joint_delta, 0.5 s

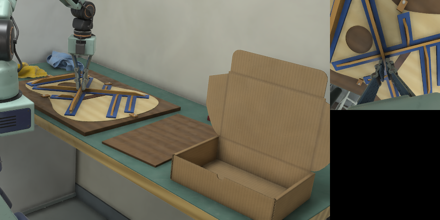R joints -60 53 -36 86 36 53 141, 484 337 56, 0 0 -100, 78 -62 0, 7. Torso joints 357. Base. Camera -408 -1232 633, 60 72 -34, 78 -62 8

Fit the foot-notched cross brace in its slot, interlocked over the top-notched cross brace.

R502510505498503494500493
